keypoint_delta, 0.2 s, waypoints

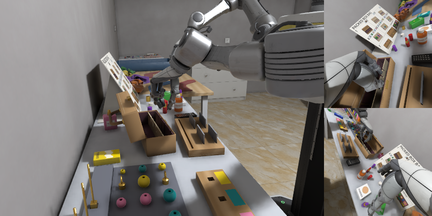R 107 150 1151, 0 100 0, -73 0 -69, 104, tips 9 -10 133, 25 112 135, 7 113 135, -11 113 131. L 5 234 760, -3 100 3, 81 5 -59, 16, tips 16 -34 135, 25 -67 135, 7 -67 135, -11 -44 71. Base. Camera 354, -1 31 95, 100 3 0

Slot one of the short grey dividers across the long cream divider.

R500500501 L524493509492500491509499518t500500499i500500500m500500500r500500499 B500500500
